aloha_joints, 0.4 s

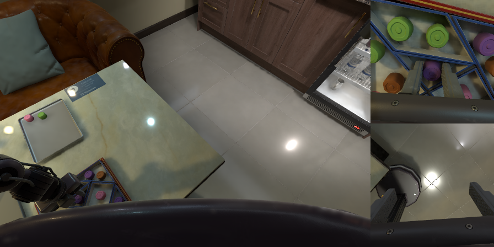R joints -15 147 10 83 -83 55 100, 456 -437 485, 1 0 -100, 0 -100 0, 110. L joints 58 95 -105 126 -47 -23 -21, 229 369 37, 0 0 -100, 74 -68 0, 28. Torso joints 750. Base. Camera 122 -1 695, 52 -1 -86, -2 -100 0
[1.010, 1.660, -1.834, 2.200, -0.827, -0.407, -0.371, 0.25, -0.264, 2.560, 0.177, 1.447, -1.448, 0.958, 1.748, 1.00, 0.750, 0.000, 0.000, 0.000]

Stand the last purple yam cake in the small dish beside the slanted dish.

[1.010, 1.661, -1.834, 2.200, -0.827, -0.407, -0.371, 0.28, -0.265, 2.560, 0.177, 1.446, -1.448, 0.959, 1.748, 1.00, 0.750, 0.000, 0.000, 0.000]
